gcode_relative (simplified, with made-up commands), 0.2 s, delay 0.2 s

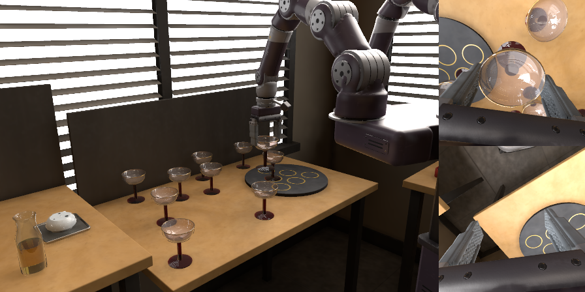R 383 -117 248, 1 0 -100, 0 100 0, 94. L 475 227 242, -1 1 -100, -17 99 1, 87. Base. Camera -666 801 597, 91 -32 -28, -34 -94 -2

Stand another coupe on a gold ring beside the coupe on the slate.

T2 G91 G1 X24.8 Y-31.0 Z-29.8 A0.2 B-0.2 C-5.0 S75.0
